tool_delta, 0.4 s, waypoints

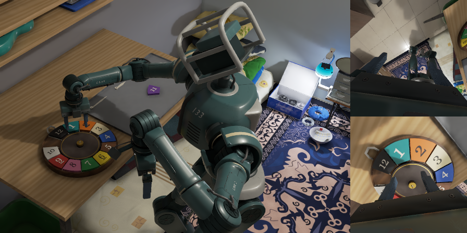R -320 1324 1446, 0 100 0, 94 1 33, 64. L -28 1025 910, 0 100 0, -21 0 98, 110. Base. Camera 1412, 4 65 76, 100 -6 0

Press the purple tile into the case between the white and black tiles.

R576627500499500514500 L500500500500500500500 B500500500
